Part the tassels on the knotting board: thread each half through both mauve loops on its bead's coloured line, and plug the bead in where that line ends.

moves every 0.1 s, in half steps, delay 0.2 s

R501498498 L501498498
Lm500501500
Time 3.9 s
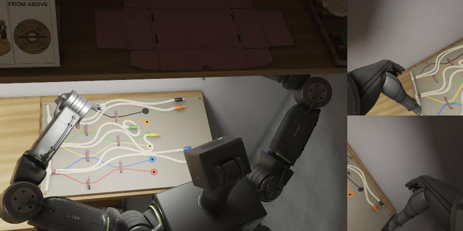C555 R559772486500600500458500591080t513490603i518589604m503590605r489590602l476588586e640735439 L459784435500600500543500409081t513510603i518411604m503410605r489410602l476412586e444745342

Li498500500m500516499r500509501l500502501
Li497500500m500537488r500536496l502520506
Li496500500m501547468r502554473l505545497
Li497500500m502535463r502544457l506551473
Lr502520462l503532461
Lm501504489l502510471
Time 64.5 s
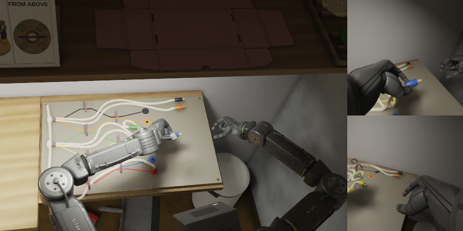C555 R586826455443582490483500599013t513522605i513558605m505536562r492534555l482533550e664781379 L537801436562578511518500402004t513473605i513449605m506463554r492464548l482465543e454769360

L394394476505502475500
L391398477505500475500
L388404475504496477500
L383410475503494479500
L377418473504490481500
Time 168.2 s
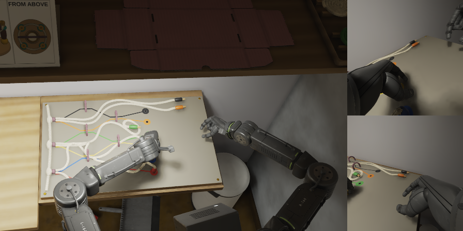C555 R576833459443582491484500599013t513521604i513557605m505536562r492534556l482533550e656780388 L534842444532594507516502401013t513479604i513443605m505464560r492466555l482467550e467795367

R498498496 L499518497m499499505
R498494483 L499496497m500499505
R502488464 L498470496
R505478438 L490436490497502494500
R506470416500498500500 L477408480499506490500
R507466403 L456396461502510485500e434454467
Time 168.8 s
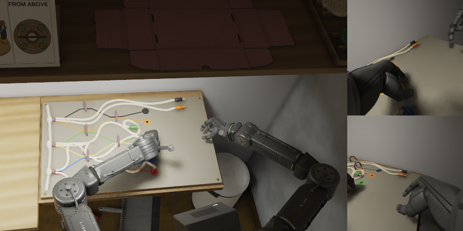C555 R577832454443582491484500599013t513521604i513557605m505536562r492534556l482533550e659780385 L533837444534594506516500401013t513479604i513443605m505463565r492467556l482467550e466794366

R506466400 L435404444503514479500m500500499r500499499
R505472415 L415426431502516476500m500500498
R504478433 L403448424500518475500
R501488457 L397470418500518477500m500500498
L398484416501516478500
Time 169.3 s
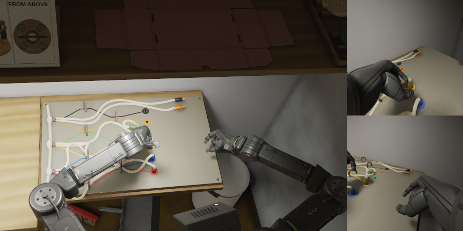C555 R578826438444582491484500599013t513521604i513557605m505536562r492534556l482533550e668779375 L521821434546589504508500400013t513479604i513443605m505463564r492466555l482467550e449788355

L410492423501514482500
R500498496 L426498437500510484500
L452500459
hold
hold
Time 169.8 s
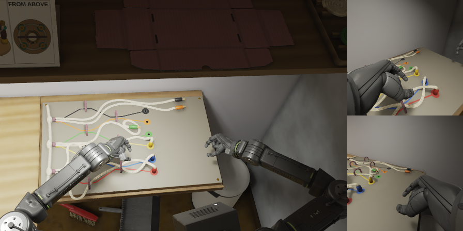C555 R579826435444582490483500599013t513521604i513557605m505536562r492534556l482533550e669779373 L505819420557582500500501400013t513479604i513443605m505463563r492466555l482467550e435789335

hold
hold
hold
B503500500
B511498500
B522496500
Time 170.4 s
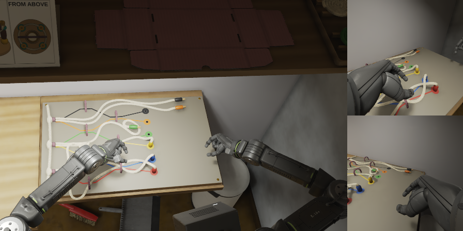C555 R579826435444582490483500599013t513521604i513557605m505536562r492534556l482533550e669779373 L504819419557582500499500400013t513479604i513443605m505463563r492466555l482467550e434789334

B533494500
B543493500
B550491500
B553491500
B553491500
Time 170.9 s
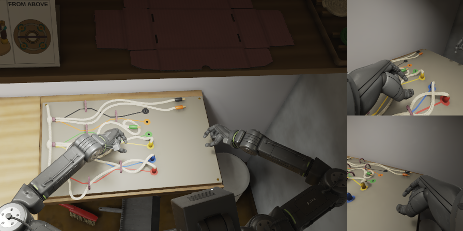C555 R576826454444582490483500599013t513521604i513557605m505536562r492534556l482533550e666779392 L501819437557582500499500400013t513479604i513443605m505463563r492466555l482467550e432789353

B550492500
B545492500
B537493500
B528495500
B516498500
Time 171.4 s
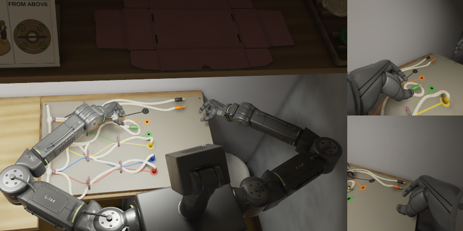C555 R573826477444582490483500599013t513521604i513557605m505536562r492534556l482533550e663779416 L498819461557582499499500400013t513479604i513443605m505463563r492466555l482467550e429789377

hold
hold
hold
hold
hold
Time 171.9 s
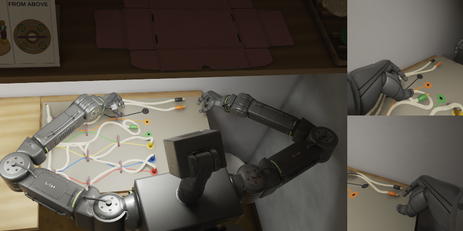C555 R573825482444582491483500599013t513521604i513557605m505536562r492534556l482533550e663779420 L498819465557582500499500400013t513479604i513443605m505463563r492466555l482467550e428789381

hold
hold
hold
hold
hold
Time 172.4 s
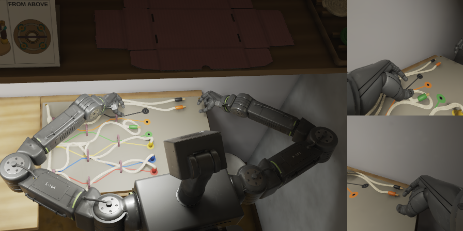C555 R573826483444582490483500599013t513521604i513557605m505536562r492534556l482533550e663779420 L498819466557582499499500400013t513479604i513443605m505463563r492466555l482467550e428789381

hold
L509522496500488500500
L520544493500476500500
L531568490500464500500
L536576489500458500500
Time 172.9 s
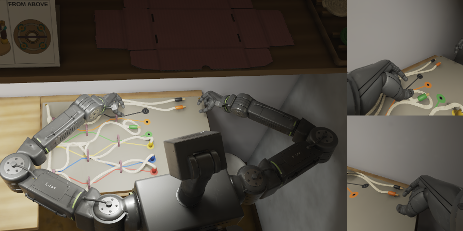C555 R572826483444582490483500599013t513521604i513557605m505536562r492534556l482533550e663779420 L499822466557582502504500400013t513479604i513443605m505463563r492466555l482467550e429790381

L534576489500458500500
L531570490501462498500
L522556494503470499500
L516546496503480499500
L509536496502486501500
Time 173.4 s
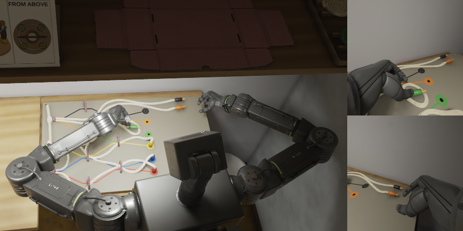C555 R573826483444582490483500599013t513521604i513557605m505536562r492534556l482533550e663779420 L505836465555582516528499404013t513479604i513443605m505463563r492466555l482467550e432801383

L506532497500490500500
L505524496
hold
hold
Lt500497500i500503500
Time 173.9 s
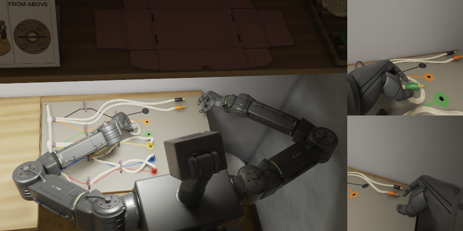C555 R573826483444582490483500599013t513521604i513557605m505536562r492534556l482533550e663779420 L507843465553582521537500407013t513479604i513443605m505463563r492466555l482467550e435807383

Lt500495500i500505500
Lt500495500i500505500
L498498499t500496500i500505500
Lt500499500i500502500
Lt500496498i501505498m500500499
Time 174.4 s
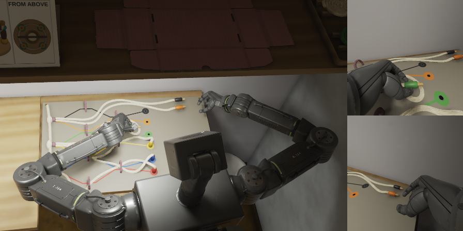C555 R573826483444582490483500599013t513521604i513557605m505536562r492534556l482533550e663779420 L507843465553582521537500407007t513475605i513447606m505463563r492466555l482467550e435807383

Lt500492497i501508497m500500497r500500497l500500498
Li501507498
Lm500500497
Lm500500497r500500498l501500498
Lt501493499i501507498r500500498
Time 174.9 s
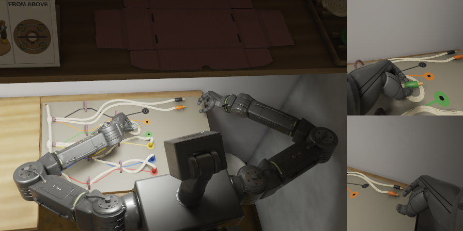C555 R573826483444582490483500599013t513521604i513557605m505536562r492534556l482533550e663779420 L507843465553582521537500407006t513474604i513449605m505463560r492466553l482467548e435807383

Lt501495500i501505499m500500497r500500498l500500498
Lt501496500i501504499r500499498l500499499
L499488497
L499468497m500501500r500499500l500499500e494480506
L498446496501500498500e490468506
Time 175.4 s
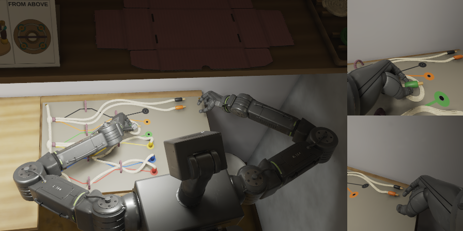C555 R573826483444582490483500599013t513521604i513557605m505536562r492534556l482533550e663779420 L507843465553582521537500407006t513475605i513449606m505463556r492465550l482467545e435807383

L497426494502502497500
L493406489502506492500
L487386486503508486500
L483370481504512481500
L481360480505512480500t500494498i500505498
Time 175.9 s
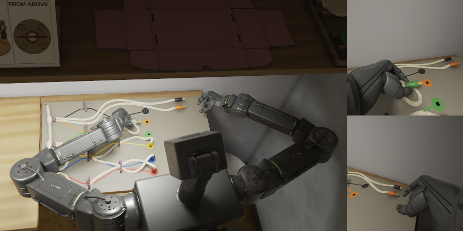C555 R573826483443582490483500599013t513521604i513557605m505536562r492534556l482533550e663779420 L506828464557580521535500406006t513475605i513449605m505463557r492465550l482466546e432799383

L481356480506514481500t500493498i501506498e472434472
L481356480506514481500t500492498i501507498m500499499r499500499l500500499
L481356480506514481500t500491497i501508497m500500498r499499498
L478356478505512480500t500490497i501509497m500500498l500499498
L472358477505510480500i501510497m500500498r500499498
